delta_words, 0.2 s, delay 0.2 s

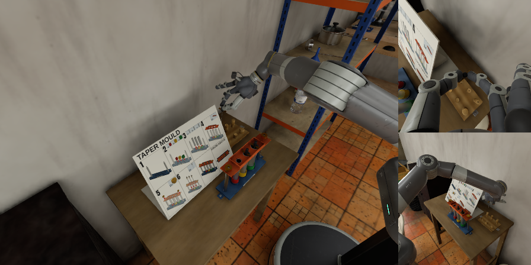R 115 601 812, -67 74 -1, -7 -4 100, 8, tips 0 -16 176, 30 116 165, 0 15 178, -30 114 166. Base. Camera 822, -1 69 72, 100 1 0

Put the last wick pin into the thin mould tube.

R right 7 up 61 near 21 tipaway 0 close 8t500504499i500495504m500493498r500494504 B500500500
